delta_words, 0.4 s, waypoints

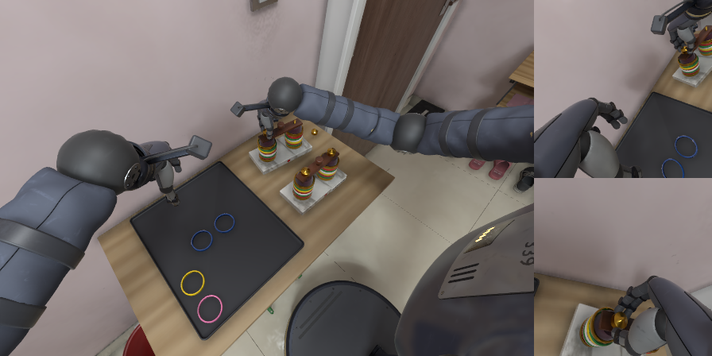R -16 512 530, 0 100 0, -27 0 96, 16, tips 13 30 124, 23 62 125, 6 61 125, -10 43 56, -22 42 51. L -198 393 266, 0 100 0, 27 0 -96, 64, tips 15 -7 124, 24 -86 126, 6 -86 126, -10 -40 66, -21 -38 59. Base. Camera 645, -3 82 57, 100 3 0

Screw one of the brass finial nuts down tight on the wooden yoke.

R left 2 up 1 near 1 ccw 1 close 1t500499500i500501500m500501500r500500500l500500500 L right 0 close 1t500500500i500500500m500500500r500500500l501500499 B500500500
